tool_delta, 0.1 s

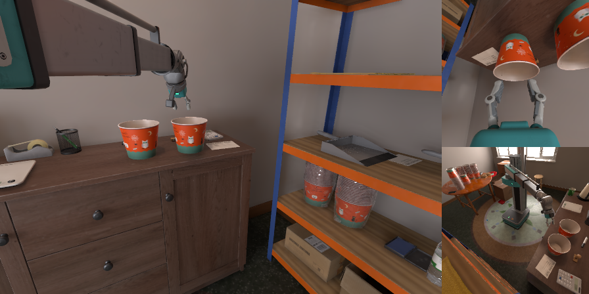R -151 127 859, 4 82 57, -100 -1 8, 40. Camera 347, 0 32 95, 100 -1 0

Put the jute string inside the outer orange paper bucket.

done
